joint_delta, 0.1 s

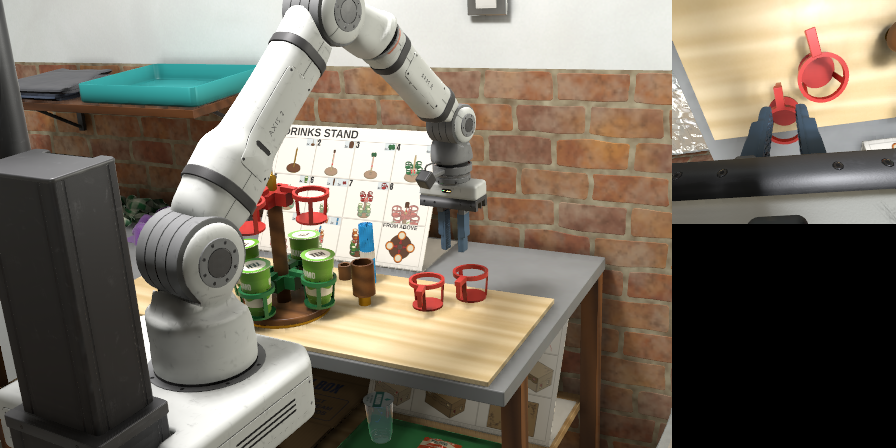R joints 10 40 93 0 47 -10, 630 -101 137, -1 0 -100, 1 100 0, 23. Torso joints 538. Camera -749 -794 714, 78 54 -32, 54 -84 -8

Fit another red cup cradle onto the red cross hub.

R505531502499459471500
